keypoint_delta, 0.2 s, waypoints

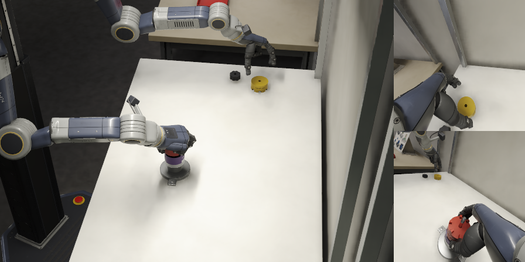R -85 1261 1340, -4 93 36, 95 -8 31, 50, tips 15 15 124, 24 79 125, 6 79 125, -10 43 56, -22 42 51. L 192 1267 1734, 18 95 -27, -83 0 -56, 84, tips 15 3 125, 24 -96 126, 7 -96 125, -10 -40 66, -21 -39 60. Base. Camera 1357, -1 67 74, 100 1 0

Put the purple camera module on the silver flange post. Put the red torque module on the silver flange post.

R500501501501499500501499500t500499500i500501500m500501500r500500500l501499501 L500500500497501497504501502t500500500i500500500m500500500l500500500 B500500500
